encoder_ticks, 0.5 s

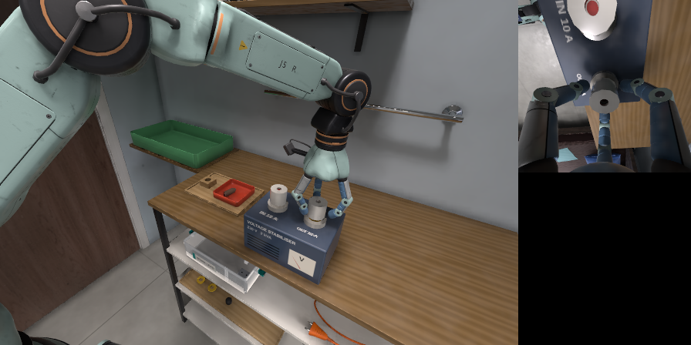R joints 51 31 72 10 70 -2, 369 -443 162, 0 1 -100, 61 -79 0, 52, tips 0 -34 146, 29 17 147, -30 17 147. Torso joints 144. Base. Camera -73 -426 486, 83 23 -50, 28 -96 2
2628,2403,2864,2162,2847,2029,52,0,-34,146,29,17,147,-30,17,147,144,0,0,2048

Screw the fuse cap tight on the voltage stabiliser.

2627,2406,2859,2157,2852,1328,52,0,-34,146,29,17,146,-30,17,147,144,0,0,2048
